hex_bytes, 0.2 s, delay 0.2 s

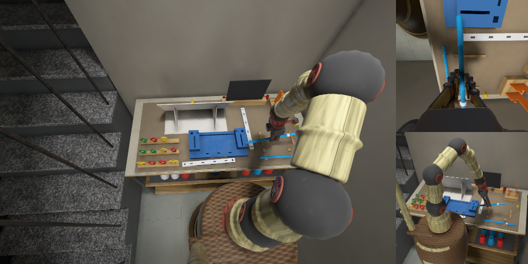R 420 870 445, 26 96 6, -10 -4 99, 13. Base. Camera 1035, 0 88 48, 100 0 0

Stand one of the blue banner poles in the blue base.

9D28A96BB7AB6807BBED1800800800
